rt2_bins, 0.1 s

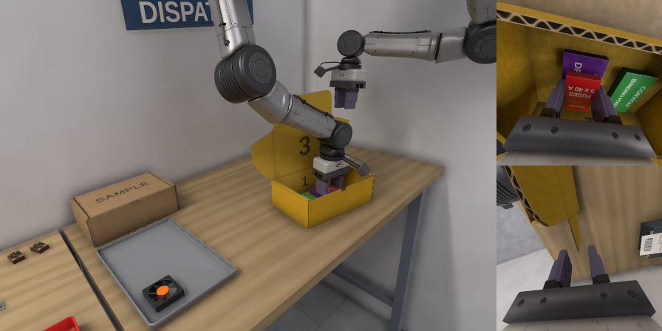R 256 -96 1100, -13 8 -99, 79 61 -6, 30. L 113 -40 884, 4 3 -100, -62 79 0, 44. Base. Camera -725 72 1321, 91 14 -39, 12 -99 -6

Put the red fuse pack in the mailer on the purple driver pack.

0 128 128 128 128 128 128 173 128 128 127 128 128 128 140 128 128 128
